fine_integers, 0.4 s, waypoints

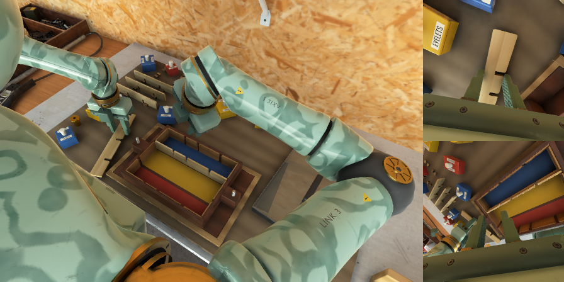R 437 -1 190, 17 38 -91, -39 -82 -42, 28. L 416 255 34, 1 0 -100, 34 -94 0, 34. Base. Camera 114 -270 639, 53 34 -78, 54 -84 0
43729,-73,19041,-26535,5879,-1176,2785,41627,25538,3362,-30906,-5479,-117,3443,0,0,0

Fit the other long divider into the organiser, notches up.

46723,797,22964,-24809,-2002,811,2785,41823,25204,11567,-31089,-5504,-111,2606,-6,-14,-3
